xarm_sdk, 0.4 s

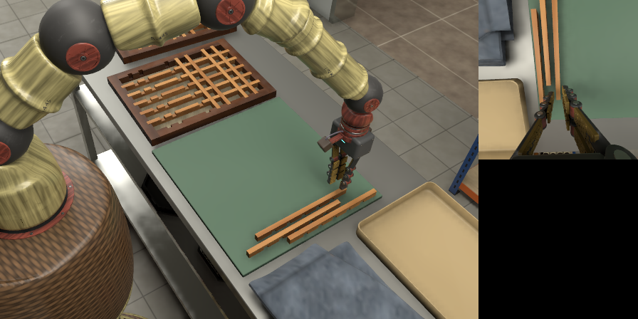R 619 -359 83, 0 -1 -100, 29 96 0, 18. Base. Camera -195 -665 1056, 53 41 -74, 64 -77 3
arm.set_servo_cartesian([619.0, -359.3, 82.8, -179.7, 0.3, 163.1])
arm.set_gripper_position(117)
base.move(0.0, 0.0, 0.0)

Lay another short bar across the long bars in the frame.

arm.set_servo_cartesian([622.5, -361.4, 59.5, -179.7, 0.4, 162.6])
